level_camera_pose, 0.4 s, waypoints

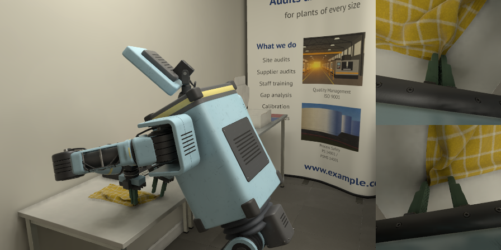R -165 593 1430, -26 97 4, -85 -24 48, 36. L -259 591 1335, 0 100 8, 86 4 -50, 3. Base. Camera 616, -1 19 98, 100 4 0
R459648608474597504415476548036 L435648584500600508586504450003 B500500500

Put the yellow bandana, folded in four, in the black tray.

R460647606479598499414483549036 L435648584501600508586503450004
